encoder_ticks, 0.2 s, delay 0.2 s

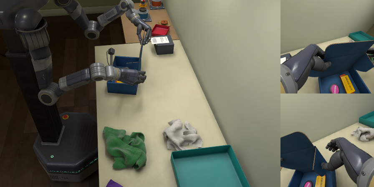R joints 55 11 -48 111 42 -62 38, 517 -130 175, 27 80 -54, 94 -33 -2, 56, tips 12 11 124, 21 82 125, 4 83 125, -13 84 121, -26 82 111. L joints 30 33 -31 98 51 -79 29, 539 92 208, -5 -70 -71, -100 5 1, 0, tips 15 -39 124, 22 -51 126, 4 -51 125, -12 -50 122, -28 -49 109. Torso joints 615. Base. Camera 591 -1181 1034, -4 72 -69, 100 6 0
2674,2175,1497,3310,2521,1341,2483,56,12,11,124,21,82,125,4,83,125,-13,84,121,-26,82,111,2394,2427,1698,3166,2632,1147,2375,0,15,-39,124,22,-51,126,4,-51,125,-12,-50,122,-28,-49,109,615,0,0,2048

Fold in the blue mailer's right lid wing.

2655,2323,1493,3151,2839,1309,2313,50,15,15,124,21,80,125,4,80,125,-13,80,121,-27,82,109,2393,2427,1697,3168,2631,1146,2381,0,19,-68,109,19,-34,118,5,-45,122,-12,-44,120,-26,-47,109,615,0,0,2048
